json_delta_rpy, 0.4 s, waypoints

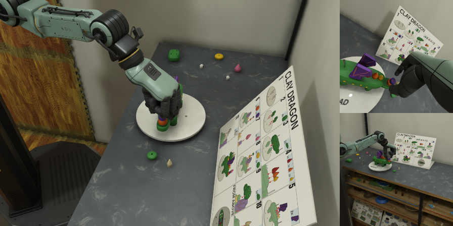R 437 -403 128, 0 0 -100, 67 -74 0, 20, tips 20 29 149, 20 83 150, 8 52 89, -13 49 80. Base. Camera 251 -992 715, 24 68 -69, 94 -34 -1

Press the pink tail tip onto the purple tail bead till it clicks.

{"arm": {"position": {"x": 33.3, "y": 20.7, "z": 63.6}, "rotation": {"roll": -0.1, "pitch": -0.3, "yaw": 0.0}, "thumb": {"thumb_x": 0.2, "thumb_y": -0.2, "thumb_z": 0.0}, "index": {"index_x": -0.2, "index_y": 0.3, "index_z": -0.1}, "middle": {"middle_x": -0.6, "middle_y": -0.3, "middle_z": 0.3}, "ring": {"ring_x": 0.0, "ring_y": 0.3, "ring_z": -0.9}}, "base": {"forward": 0.0, "left": 0.0, "turn_left": 0.1}}
